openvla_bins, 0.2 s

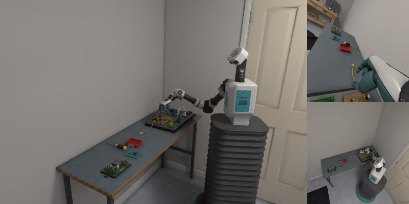R 88 100 2003, -20 97 15, -84 -9 -53, 16, tips 15 25 125, 15 69 126, 6 43 74, -10 40 66, -21 39 60. Base. Camera 888, 1 -95 -31

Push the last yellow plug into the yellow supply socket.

111 130 125 110 151 134 42 128 128 128 128 128 128 128 128 128 128 128 128 128 128 128 128 128 128
